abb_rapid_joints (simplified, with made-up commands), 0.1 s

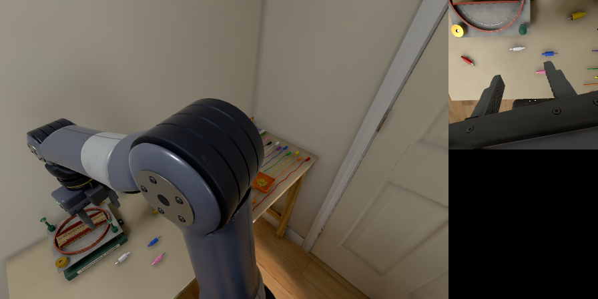R joints -19 15 86 0 78 2, 432 129 988, 1 0 -100, 30 -95 0, 59. Torso joints 390. Base. Camera 5 97 1428, 59 -52 -62, -66 -75 0
MoveAbsJ [-19.0,15.1,85.7,0.1,78.4,1.7], v10, fine, tool0;
g_MoveTo 58.9;
Set_torso [390.0];
Set_base [0.0,0.0,0.0];

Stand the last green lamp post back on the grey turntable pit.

MoveAbsJ [-19.3,13.8,86.5,0.1,79.1,2.0], v100, fine, tool0;
g_MoveTo 79.4;
Set_base [0.0,0.2,0.0];
